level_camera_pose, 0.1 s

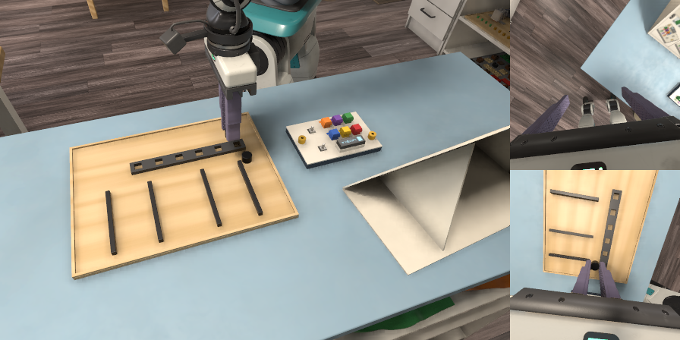R -32 460 494, -1 100 0, -33 0 94, 20. L 520 319 902, 0 100 0, -41 0 -91, 128. Base. Camera 552, 2 76 65, 100 -3 0
R492615373499600500467500594020 L630580476500600500459500409128 B500500500

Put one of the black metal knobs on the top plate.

R506615375500600500468500595000
